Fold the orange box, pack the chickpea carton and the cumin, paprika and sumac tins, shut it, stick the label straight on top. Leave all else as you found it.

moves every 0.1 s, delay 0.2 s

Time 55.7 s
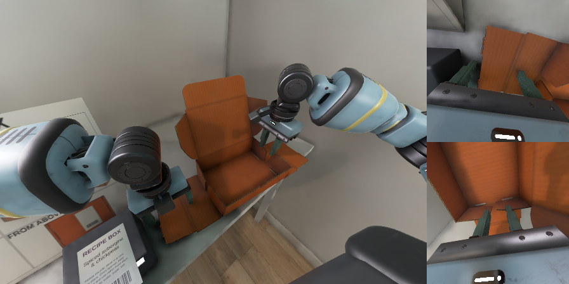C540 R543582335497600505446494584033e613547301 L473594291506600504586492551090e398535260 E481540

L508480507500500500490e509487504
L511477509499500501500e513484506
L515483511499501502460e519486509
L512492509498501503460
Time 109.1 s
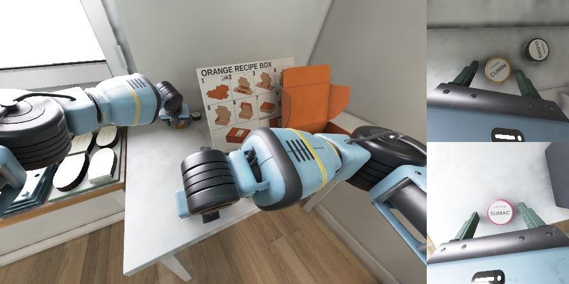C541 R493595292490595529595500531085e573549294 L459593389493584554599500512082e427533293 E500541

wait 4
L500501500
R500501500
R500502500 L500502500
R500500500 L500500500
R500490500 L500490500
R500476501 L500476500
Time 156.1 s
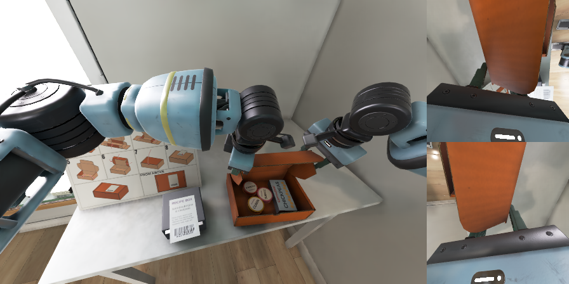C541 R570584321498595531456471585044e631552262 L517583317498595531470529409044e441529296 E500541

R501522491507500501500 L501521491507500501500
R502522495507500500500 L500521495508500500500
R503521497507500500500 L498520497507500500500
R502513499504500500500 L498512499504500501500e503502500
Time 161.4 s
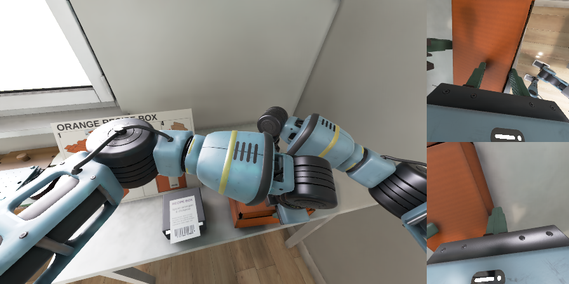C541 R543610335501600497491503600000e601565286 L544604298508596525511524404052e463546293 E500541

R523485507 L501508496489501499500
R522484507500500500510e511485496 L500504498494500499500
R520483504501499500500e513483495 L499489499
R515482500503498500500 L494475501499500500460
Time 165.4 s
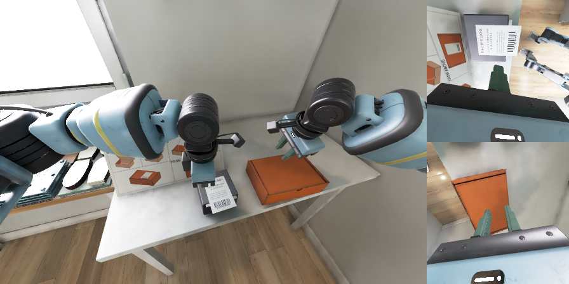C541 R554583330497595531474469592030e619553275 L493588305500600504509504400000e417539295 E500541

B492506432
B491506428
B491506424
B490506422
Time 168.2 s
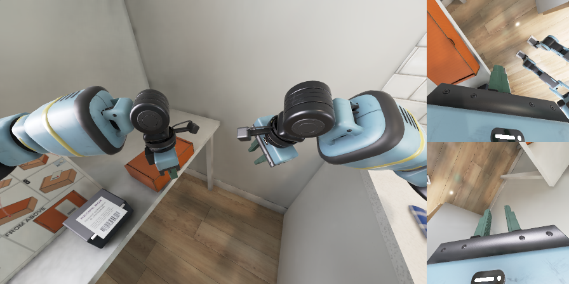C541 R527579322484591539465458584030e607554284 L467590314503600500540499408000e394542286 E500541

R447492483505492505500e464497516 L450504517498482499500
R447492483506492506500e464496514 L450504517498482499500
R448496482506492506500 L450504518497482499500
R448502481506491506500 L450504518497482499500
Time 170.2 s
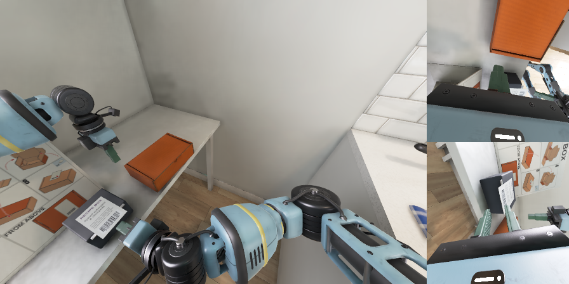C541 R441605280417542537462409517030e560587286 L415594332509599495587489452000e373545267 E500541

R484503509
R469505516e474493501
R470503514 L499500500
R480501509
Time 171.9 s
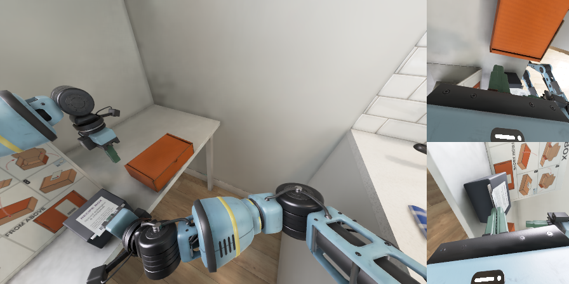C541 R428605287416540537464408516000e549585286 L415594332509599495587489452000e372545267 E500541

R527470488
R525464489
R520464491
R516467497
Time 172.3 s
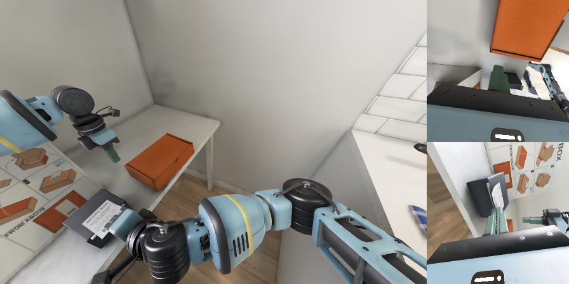C541 R435598284417542537462409517000e554582289 L415594332509599495587489452000e372545267 E500541

R515479517
R515492537500501499500e526482507
R516498547500502500500e528483505
R515498548500502500500
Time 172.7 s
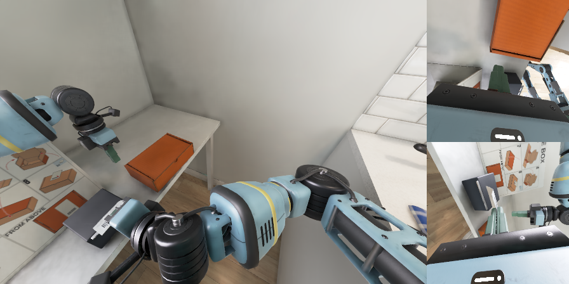C541 R444585284417542537461409517000e560574293 L415594332509599495587489452000e373545267 E500541

R515498549500502500500
R514498549500502500500
R512499549500502500500
R508499550500502500500
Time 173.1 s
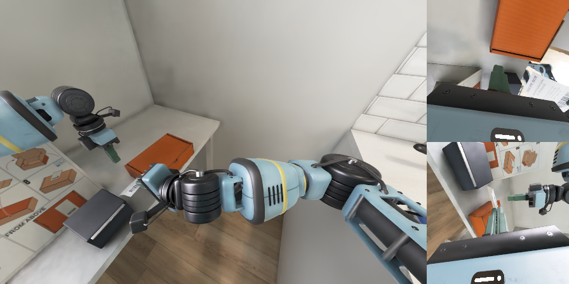C541 R450584305418543539461410518000e571567294 L415594332509599495587489452000e373545267 E500541

R505501550500502500500
R501502549500502500500
R498502549500502500500
R495503549
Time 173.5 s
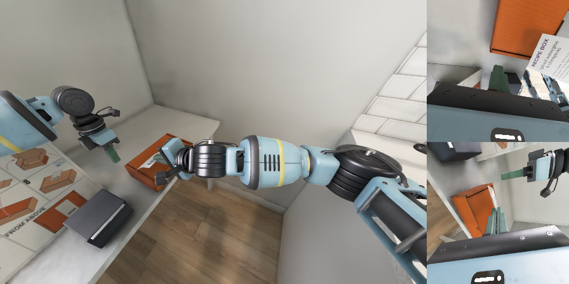C541 R454584327420543541462410519000e575561295 L415594332509599495587489452000e373545267 E500541

R493504548500501500500
R493503545500502500500e471476504
R496501528
R499500509
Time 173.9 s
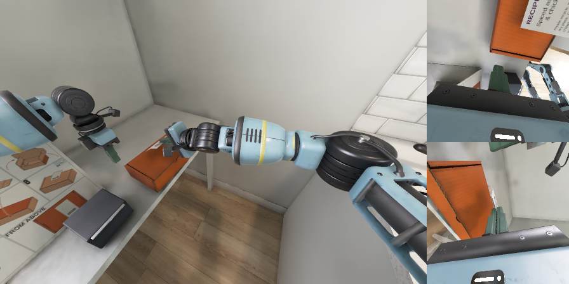C541 R452586346420543543462410520000e567553297 L415594332509599495587490452000e373545267 E500541

R500501500
hold
hold
hold
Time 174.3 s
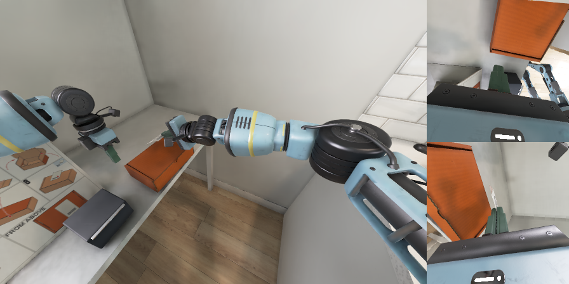C541 R451586356421543544463410521000e562548298 L415594332509599495587489452000e372545267 E500541

R499500499
R499501499
hold
hold
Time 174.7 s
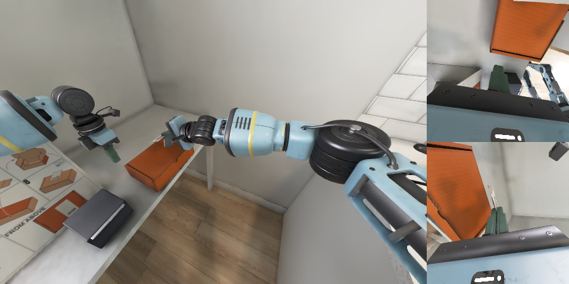C541 R450586356421543544463410521000e562548298 L415594332509599495587489452000e373545267 E500541

hold
R498499501 L505502504
R496501502501500501500 L509505508
R498510501 L510506510
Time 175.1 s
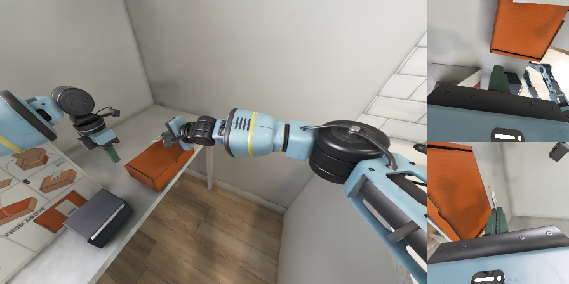C541 R450586356421543544463410521000e562549298 L415594332509599495587489452000e373545267 E500541

R502520499 L511506511
R506523497 L514506519501500501500
R507524496 L517506529
R509524496 L519506533501500501500
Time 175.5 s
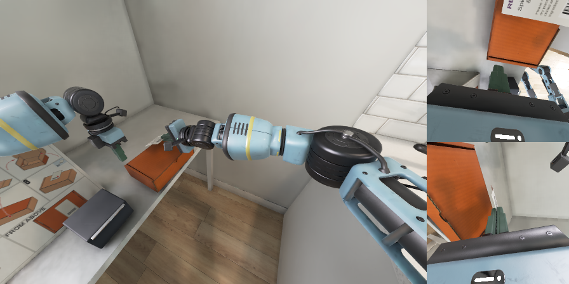C541 R450590356421542544463409520000e561552297 L419596336509599495587489452000e376546271 E500541

R509523495 L519507533501500502500
R508520495 L518506533501500502500
R507516497 L518507533502500502500
R503509498 L518512531503500504500e538499520
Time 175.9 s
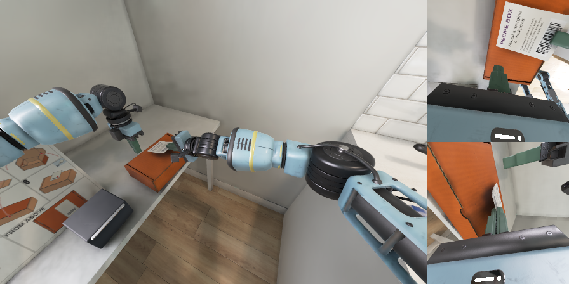C541 R453601354421542544464409520000e564562296 L427599349507600496587491452000e389547282 E500541

L516517527504500506500
L511517517503500505500
R500499500500500500512 L504516506
R500497500 L500510501
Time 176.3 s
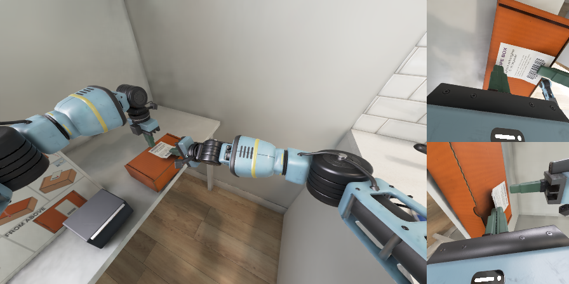C541 R455605353421541545464409520000e566565295 L434604363502600499587498451000e406548291 E500541

R502495499499500499500 L499505500501500500500
R512494494498500497500
R522495489497500495500
R526502486496500493500
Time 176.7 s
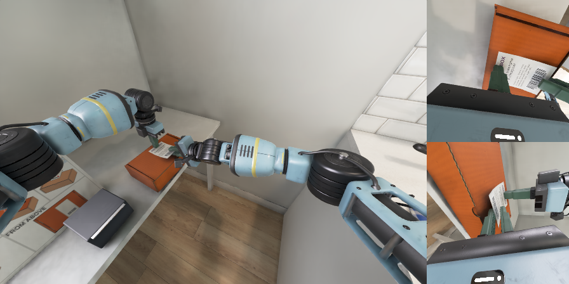C541 R455604353421542545464409520012e566564296 L436608365500600500587500451000e409549293 E500541

R523511487496499492500 L499505500
R511525494495499492500
R500533500495500493500 L501505499
R496524501 L510505494498500496500
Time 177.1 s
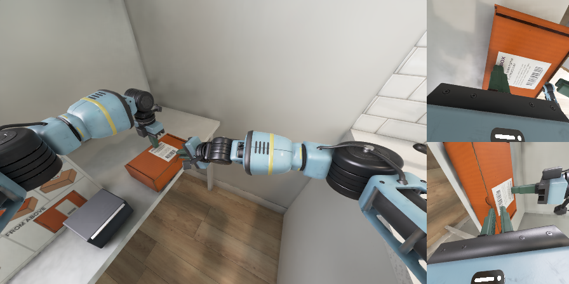C541 R464604348425550542456414524012e576559296 L435608364500600500587500451000e408549292 E500541

R499508501499500498500 L521505487496500493500
L530505483494500491500
L532505482493500489500
L531505483494501489500
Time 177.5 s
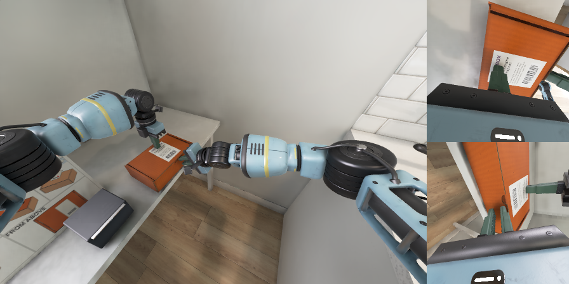C541 R466613347429558540450418528012e573559296 L438608363503600499588497452000e408550292 E500541

L528505484494501491500
L526505485495500492500
R499500501 L522503488496500494500
R505495497500500499500 L512493492498501498500e499495500
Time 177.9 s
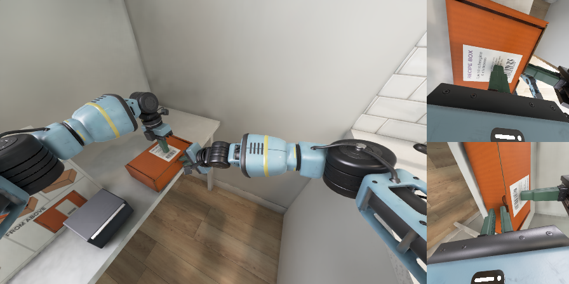C541 R466614347429559539449419529012e573559296 L450608356517598491586481452000e408553292 E500541

R512488494499500498540 L501482495501500501540
R516477492499500498540 L485478486503500504540
R515469491499500497538 L474481472502500505540
R514466491498500497500e516468499 L469484466502500504540
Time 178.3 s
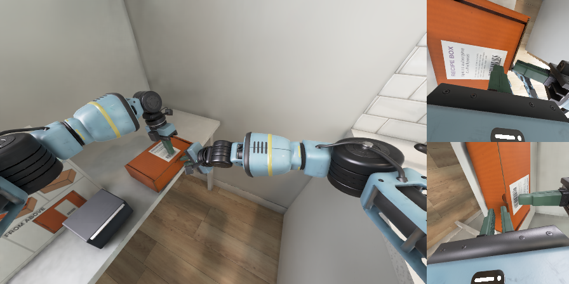C542 R468611346430560539448420529021e575556296 L455604352520597489585477453006e406551291 E500541

R514466491498500497500 L468484464502500504500
R515467491498500496500 L468484464502500505500e461489473
R514468492498500497500 L469483465503500505500e465488472
R508480495 L469484465502500505500e468490471
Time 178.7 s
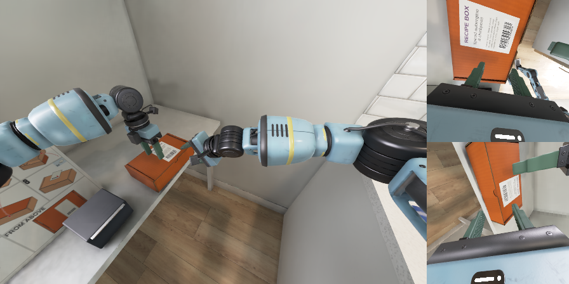C541 R474599342432563538445423531059e583544295 L445597341514599493586485452056e389548282 E500541

L469484465502500505500
L469485465502500505500
L471485468502500505500
R500500500 L482491480501500503500
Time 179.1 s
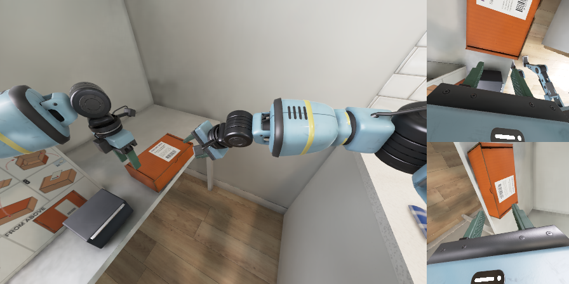C541 R479588340435566537442425532059e586537294 L431590326506600497587494452060e374543269 E500541

L494497493
hold
hold
hold
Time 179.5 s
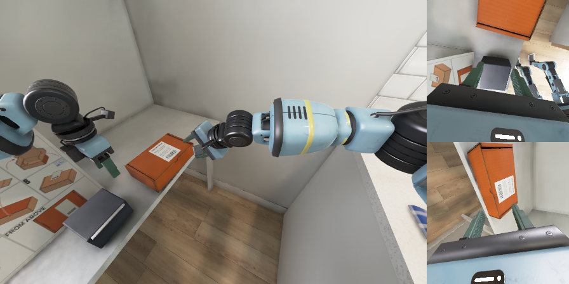C541 R479588340435566537442425532059e586537294 L422585314500600500588500452060e368542261 E500541

hold
hold
R501499501 L499500500
hold
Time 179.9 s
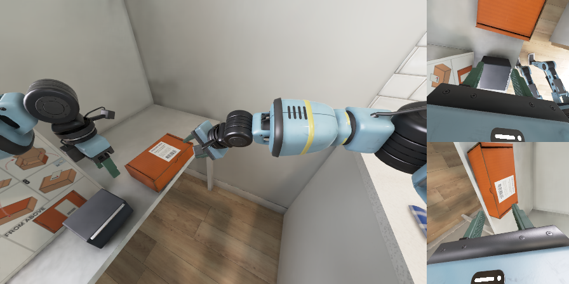C541 R479588340435566537442425532059e586537294 L422585314500600500587500452060e368542261 E500541

hold
hold
hold
hold
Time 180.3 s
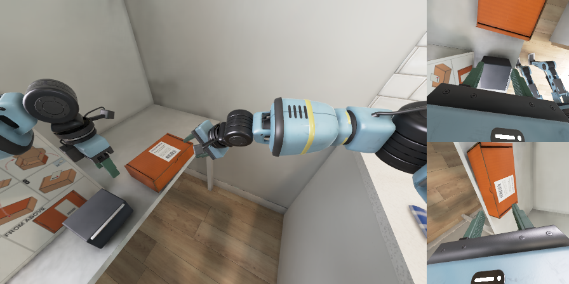C541 R479588340435566537442425532059e587537294 L421585314500600500587500452060e367542260 E500541

hold
hold
hold
hold
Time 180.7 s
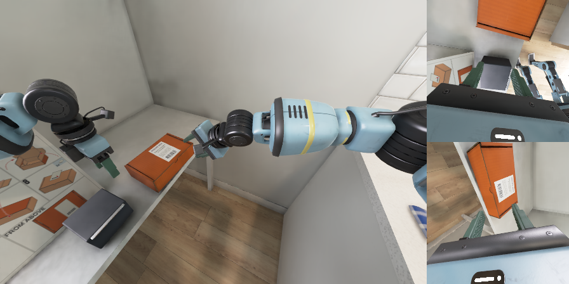C541 R479588340435566537442425532059e586537294 L421585314500600500587500452060e367542260 E500541

hold
hold
hold
hold
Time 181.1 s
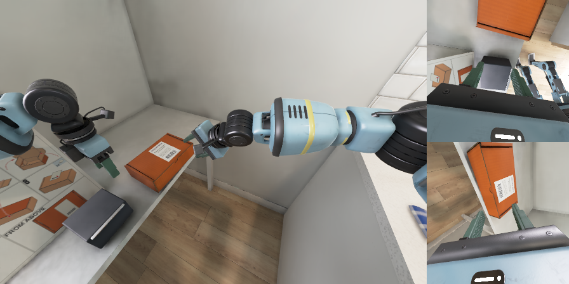C541 R479588340435566537442425532059e586537294 L421585314500600500587500452060e367542260 E500541

done
